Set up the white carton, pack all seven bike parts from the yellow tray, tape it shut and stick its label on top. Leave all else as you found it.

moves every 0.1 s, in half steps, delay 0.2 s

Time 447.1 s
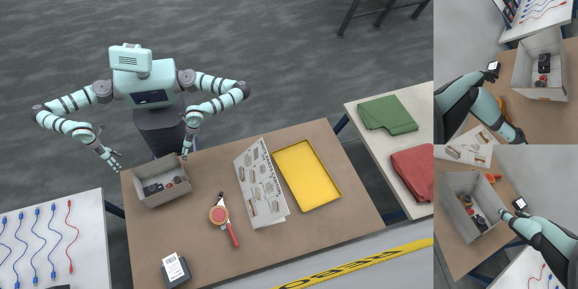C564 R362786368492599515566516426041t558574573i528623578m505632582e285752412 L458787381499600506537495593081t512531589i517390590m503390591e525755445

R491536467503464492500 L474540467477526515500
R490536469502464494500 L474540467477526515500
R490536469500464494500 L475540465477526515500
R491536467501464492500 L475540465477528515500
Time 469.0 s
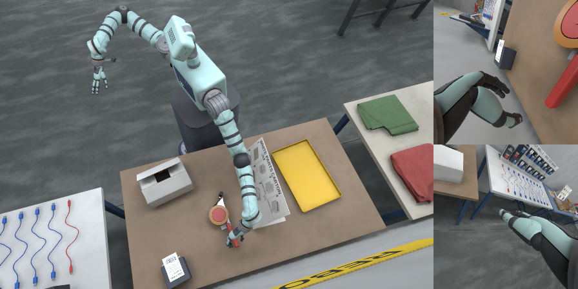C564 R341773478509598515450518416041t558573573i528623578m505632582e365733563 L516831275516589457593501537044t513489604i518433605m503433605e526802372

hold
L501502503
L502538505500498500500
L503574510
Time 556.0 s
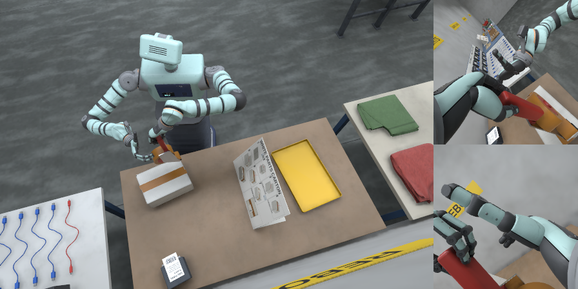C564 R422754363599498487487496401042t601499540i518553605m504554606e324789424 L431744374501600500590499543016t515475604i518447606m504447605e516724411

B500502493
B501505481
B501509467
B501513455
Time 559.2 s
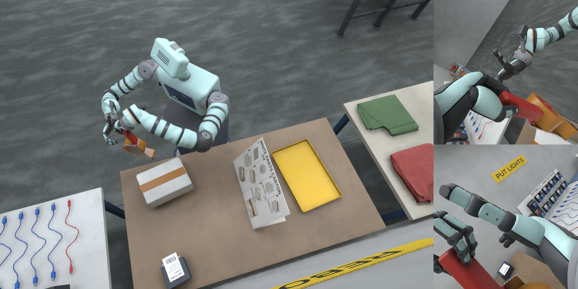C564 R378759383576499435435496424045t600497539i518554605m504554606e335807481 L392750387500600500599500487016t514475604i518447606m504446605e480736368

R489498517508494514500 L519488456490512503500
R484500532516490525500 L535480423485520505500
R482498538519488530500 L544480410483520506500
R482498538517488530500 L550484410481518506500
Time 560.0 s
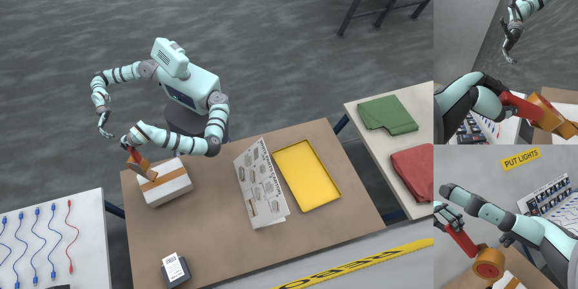C564 R371761394578533447447492416045t600497539i518554605m504554606e324781500 L405747359493598482595501468016t513475604i518447606m504446606e492742363

R482500536519488530500 L580508434481498506500
R482500536519486530500 L584516441481492506500
R482500536519486530500 L585522450481484506500
R482500538519488530500 L586528457482478504500
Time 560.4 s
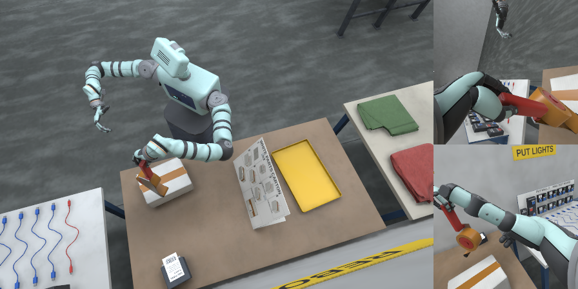C564 R365763402572557460456493410045t600497539i518554605m504554606e324772505 L421749343489594468594500467016t513475604i518447606m504446606e508748362

R480500537517488530500 L587532466483476505500
R480500537517488530500 L586536474484472503500
R482502538519488530500 L584540482482470502500
R482502538519488530500 L581542488483468500500
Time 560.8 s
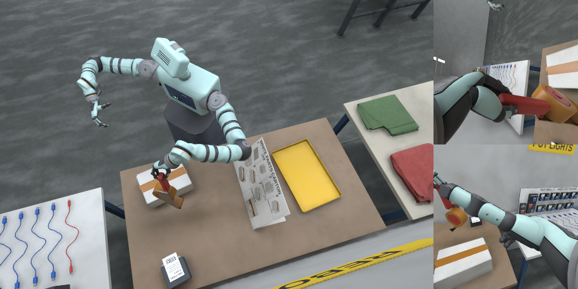C564 R360764410559577476467496406045t600497538i518554605m504554606e324765508 L441757333492588454599500484016t513475604i519447606m504446606e530753367

R480502537519488530500 L575542494485466499500
R480502537519488530500 L568542500487466500500
R482502538519488530500 L565542503488466498500
R482502538517488530500 L564542505486466497500t505466483m500514493
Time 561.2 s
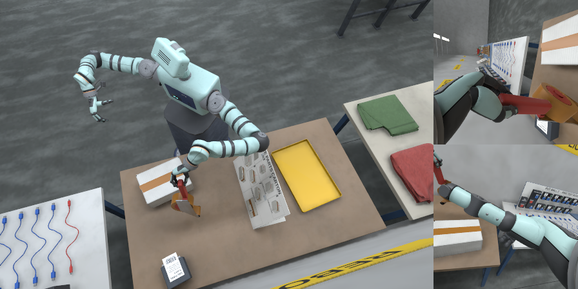C564 R355766419541591492476502403045t600497538i518554605m504554606e325759509 L459767330505582443600500509016t513475604i519447606m504446606e547751379

R480504535517488530500 L561540508486466497500
R482504538519490530500 L558540511489466496500
R482502538519490530500 L556540510489466496500
R483502534516490527500 L550536510492470497500
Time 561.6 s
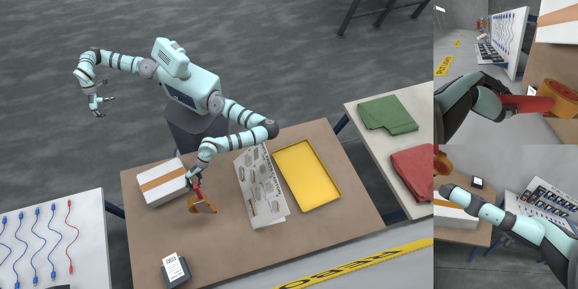C564 R350767427519598507483510402045t600497538i518554605m504554606e326754511 L473778330523576440594500535016t513475604i519447606m503446606e555745390

R490500520509494516500 L531524507508480503500
R497500508 L511512506522492510500
R499498502502498501500 L500504504528498517500
L499502504529500519500
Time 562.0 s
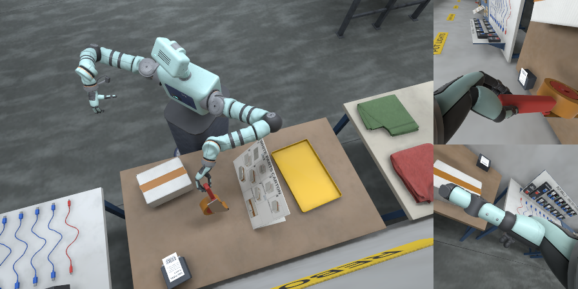C564 R347768433502599517486517402045t600497538i518554605m504554606e327752511 L482786332533578446586500552016t514475604i519447606m503446606e556742394

L500502504529500519500
R502498505 L500502506532500518500
L500504504532500518500
L500504504529500519500
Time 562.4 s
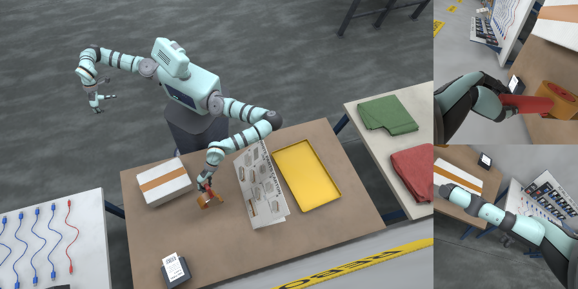C564 R347768432502598517487518402045t600497538i518554605m504554606e327752511 L482788333521592466585500552016t514475604i519447606m503446606e556742395

L499504504529500519500
L499504504532500518500
L500506504532500518500
L500504504528500517500
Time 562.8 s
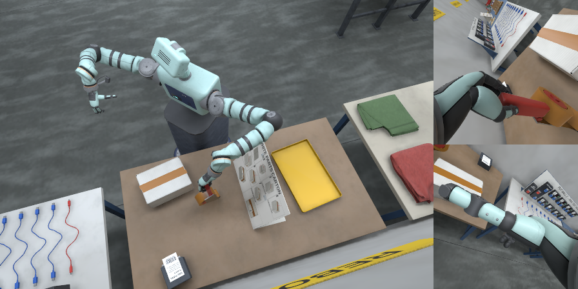C564 R347768433502598517487518402045t600497538i518554605m504554606e327752511 L481791334506599490585500552016t514475604i518447606m503447605e556743394

L500500504515500510500
L501496503505500504500
hold
hold
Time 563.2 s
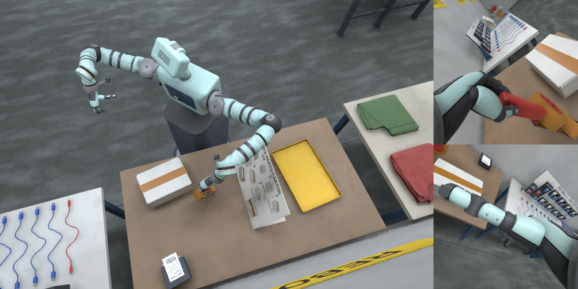C564 R347768433502598517487518402045t600497538i518554605m504554606e327752511 L481792335497600506586500552016t514475604i518447606m503447605e556744393

hold
hold
R499498504 L499492504
hold
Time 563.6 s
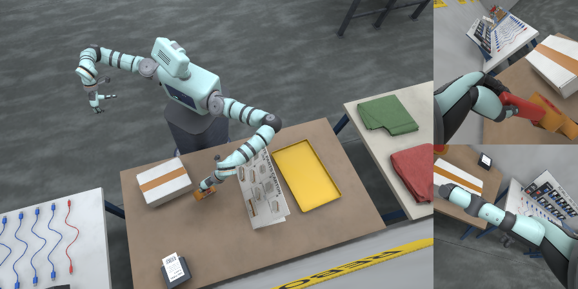C564 R347768433502598517487518402045t600497538i518554605m504554606e327752511 L481792334497600506586500552016t514475604i518447606m503447605e556744393

hold
L501496503
L503508497
L508520490
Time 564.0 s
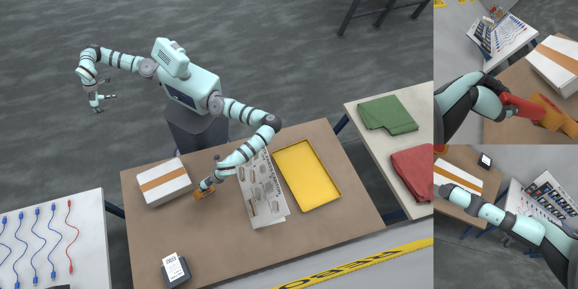C564 R347768433502598517487518402045t600497538i518554605m504554606e327752511 L480792335497600506586500552016t514475604i518447606m503447605e556744393

L514516480501500503500
L520508469505500504500
L530506454507500505500
L540508438509500505500t503466483i498526488m501511496
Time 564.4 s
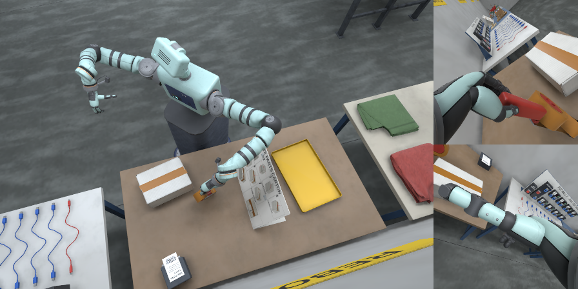C564 R346768433502598517487518402045t600497538i518554605m504554606e327752511 L483796331496600507586500552016t514475604i518447606m503447605e555746390

L547512426511500506500
L549514420511500506500
L547516426503500503500
L542520432494498498500
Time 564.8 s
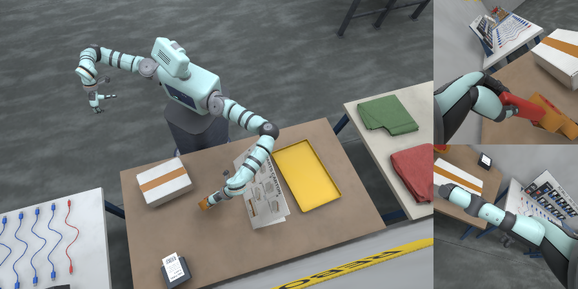C564 R347768433502598517487517402045t600497538i518554605m504554606e327752511 L492800316491598515586500552016t514475604i518447606m504447605e551755382

L543524431488498493500e464530465
L544530427483500489500
L544538429480500486500
L543546431478500485500
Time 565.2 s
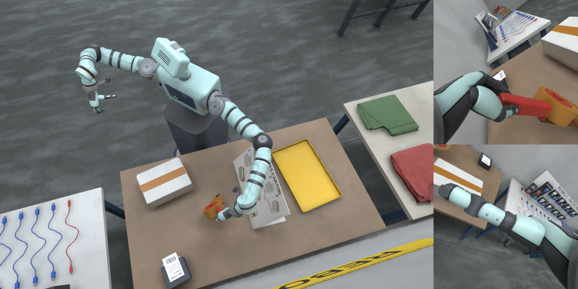C564 R347768433502598517487517402045t600496538i518554605m504554606e327752512 L502806299493599511586500552016t515475604i518447606m504446606e543763374

L541554434475500487500
L537560439475500487500t501467483i499527487m500512494
L529574455472500483500
L518588475470500483500
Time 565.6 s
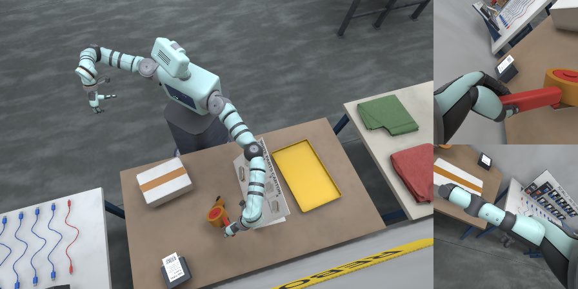C564 R347768433502598517487518402045t600496538i518554605m504554606e327752512 L512817283502600496586500552016t515475604i518447606m504446606e532772367

L508594490470500483500
R500496504 L502594501472500483500t502467484i501526488m501514493
L498586506473500486500e520532516
L495574507478500490500e510528512
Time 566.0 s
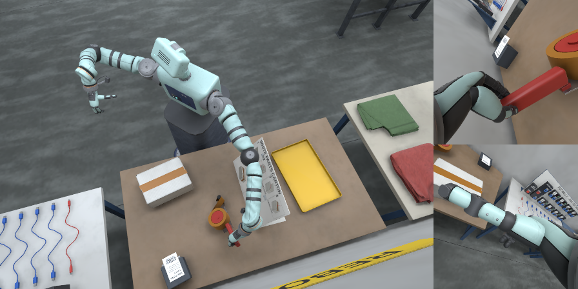C564 R347768433502598517487518402045t600496538i518554605m504554606e327752512 L516838277515596477585499552016t513475604i516447606m503445606e535782369

L495562507484500492500
L496552505488502493500
L497542503489502494500i501524489m500514493
L499534504491500495500
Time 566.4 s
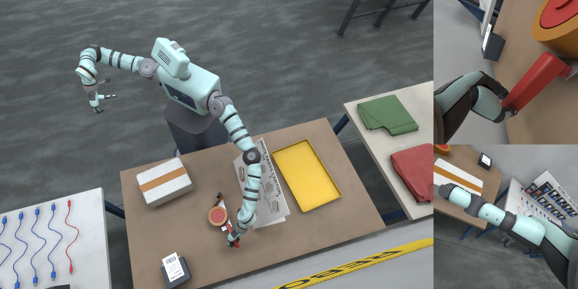C564 R347768433502598517487518402045t600496538i518554605m504554606e327752511 L516854277522591465585500552016t511476604i515448605m504445606e536789371

L499518504t506466483
hold
hold
hold
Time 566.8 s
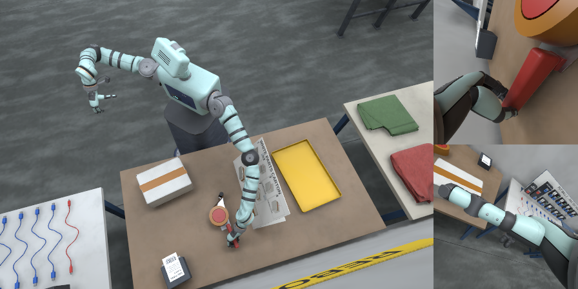C564 R347768433502598517487517402045t600496538i518554605m504554606e327752511 L516860277524589460585500552016t511477605i517449605m504447605e535792371

Lt504472489i500517493m500509496
Lt501490498i500506498m500503499
Lt500501500i499499500m500499500
Li498498500
Lt500501499i499498500m500498500
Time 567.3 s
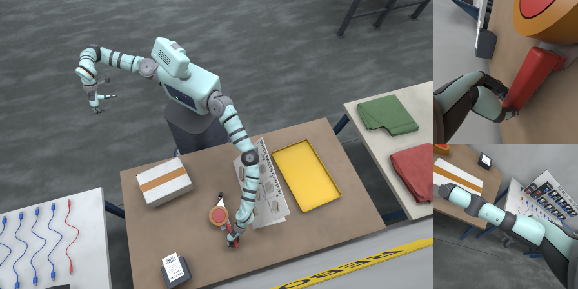C564 R346768433502598517487518402046t600496538i518554605m504554606e327752511 L516860277524589460585500552018t511478605i518449605m504446605e535792371

Lt501501500i500498500m500497500
Lt501504500i500494500m500494500
Lt502509500i500489500m500489500
Lt501510500i501487500m499489500
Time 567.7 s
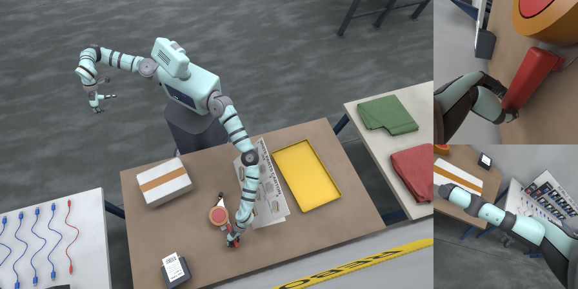C564 R346768433502598517487518402046t600496538i518554605m504554606e327752511 L515860277525588460585499552023t511480605i517446605m504444605e535792371

Lt501507500m499493500
Lt500503500
hold
Lt500499500
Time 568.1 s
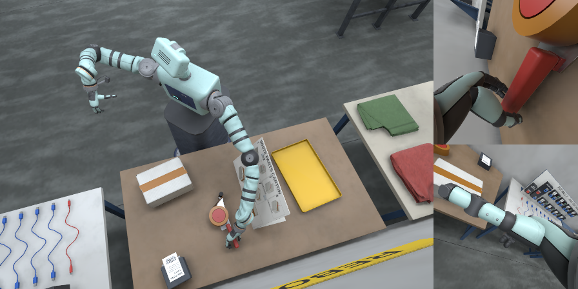C564 R346768433502598517487518402046t600496538i518554605m504554606e327752511 L515860277525588460585500552045t512490605i518432605m503432605e535792371

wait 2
L497484508
L493472512
L495466513
L496462511
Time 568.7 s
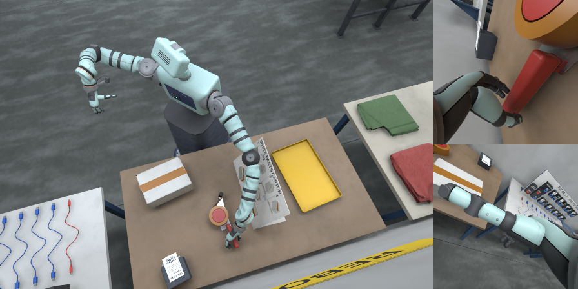C564 R346768433502598517487518402046t600496538i518554605m504554606e327752511 L515858278525588460585500552044t512489605i518432605m503432605e537789372

L496452511
R499498502 L495438513
L493422512
L493412512e516438508
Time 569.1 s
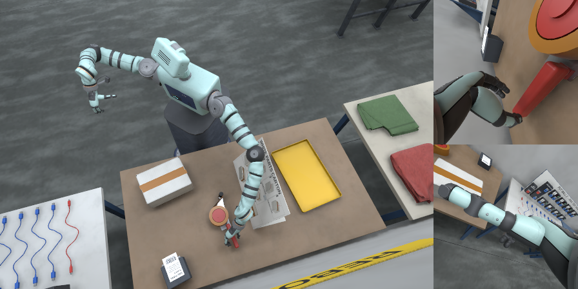C564 R346768433502598517487518402046t600496538i518554605m504554606e327752511 L514848280525588460585500552044t512489605i518432605m503432605e542780373

L495406509
L498412506
L500448504
L501482503
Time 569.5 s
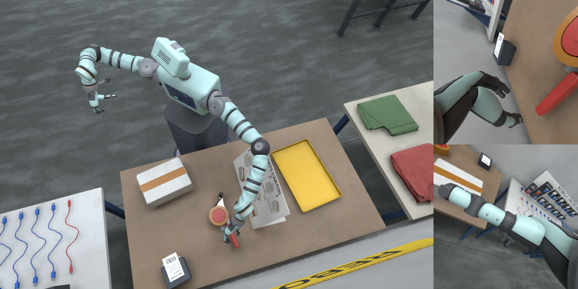C564 R346768433502598517487518402046t600496538i518554605m504554606e327752511 L513829282525588460585500552044t512489605i518432605m503432605e546767375

L500496500
hold
hold
hold
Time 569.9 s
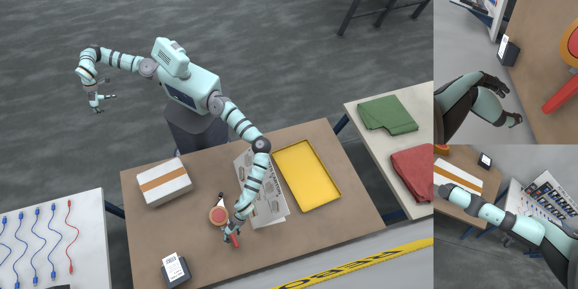C564 R346768433502598517487518402046t600496538i518554605m504554606e327752511 L513827281524589460585500552044t512489605i518432605m503432605e546766375

B502498502
B506492507
B513484515
B520475524
B526468531
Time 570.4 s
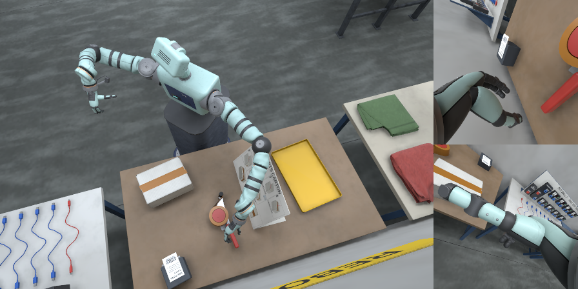C564 R346767431501598517489517402046t600496538i518554605m504554606e321752508 L514827282525589461585500553044t512489605i518432605m503432605e544767377

B531462537
B535457542
B538453546
B541451548
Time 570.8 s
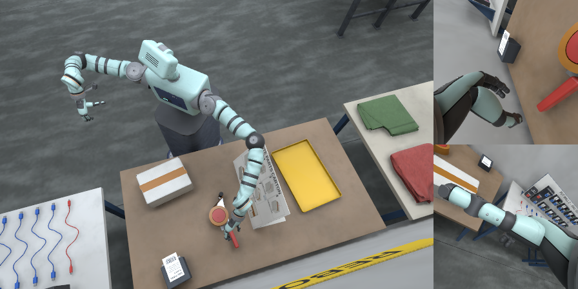C564 R330768417500598518499518402046t600496538i518554605m504554606e298752489 L513827286529588463579500562044t512489605i518432605m503432605e534767384

B542450549
B541450548
B539453546
B537457543
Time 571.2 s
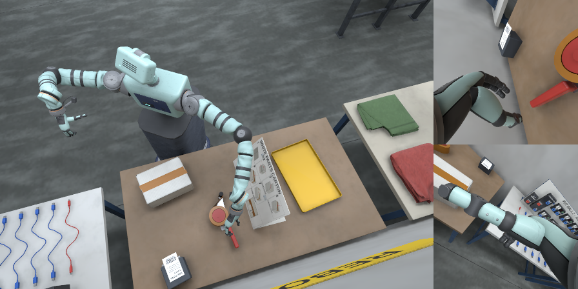C564 R313768394497598517513518402046t600496538i518554605m504554606e270752461 L514827292534588468569500573044t512489605i518432605m503432605e519767393

B532461538
B527466532
B521473526
B515481519
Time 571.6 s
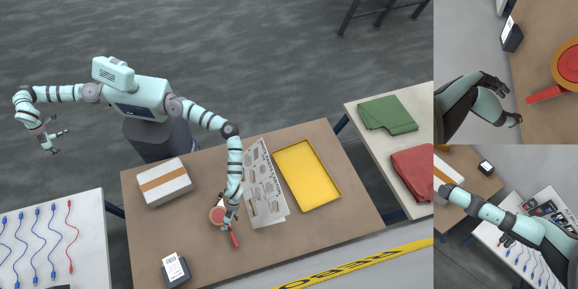C564 R301768373495598517526518405046t600496538i518554605m504554606e251752436 L512827297538588473559499581044t512489605i518432605m503432605e506766398

B508490510
hold
hold
hold
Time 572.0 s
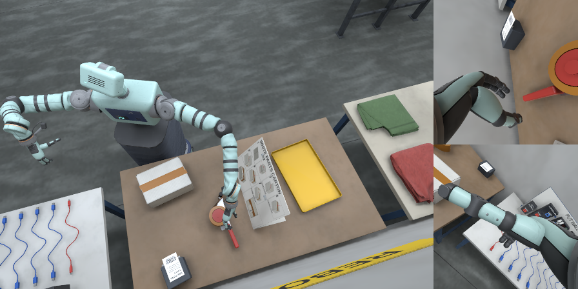C564 R297768364495598517530518406046t600496538i518554605m504554606e246752427 L512826299540588475555499584044t512489605i518432605m503432605e503766399

hold
hold
hold
hold
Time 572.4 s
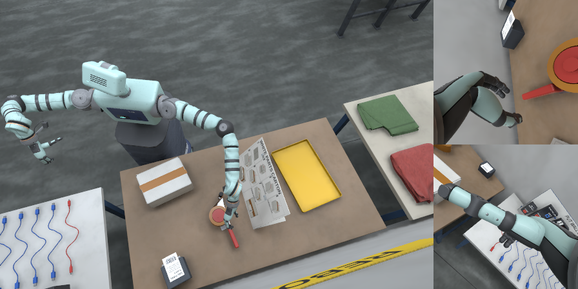C564 R298768365494598517530518406046t600496538i518554605m504554606e246752427 L513827300539589475555500584044t512489605i518432605m503432605e503767399

hold
hold
hold
Rt499498502i500501501
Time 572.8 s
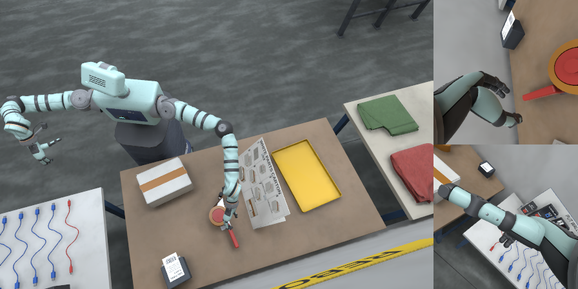C564 R298768365494598517530518406046t600496538i518554605m504554606e246752427 L513827300539588475555500584044t512489605i518432605m503432605e503766399

Rt490493521i500509502m500505501
Rt471488543i500521502m500516502
Rt447490553i500527499m500526501
Rt425500545i500525497m500526500
